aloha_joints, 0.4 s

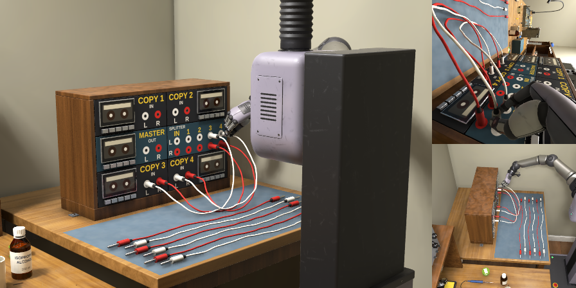R joints 112 55 31 58 7 -53 -151, 603 -364 983, 66 1 -75, 0 100 1, 2, tips 14 29 104, 13 49 106, 6 38 53, -9 37 46. Torso joints 820. Base. Camera -802 1023 1334, 71 -68 -19, -69 -73 0
[1.950, 0.969, 0.546, 1.012, 0.115, -0.923, -2.636, 0.03, 0.014, 0.029, 0.104, 0.013, 0.049, 0.106, 0.006, 0.038, 0.053, -0.009, 0.037, 0.046, 0.820, 0.000, 0.000, 0.000]

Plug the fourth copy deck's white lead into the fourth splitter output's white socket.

[1.967, 0.981, 0.539, 1.036, 0.106, -0.910, -2.637, 0.07, 0.014, 0.026, 0.104, 0.013, 0.051, 0.106, 0.006, 0.038, 0.052, -0.009, 0.037, 0.046, 0.820, 0.000, 0.000, 0.000]
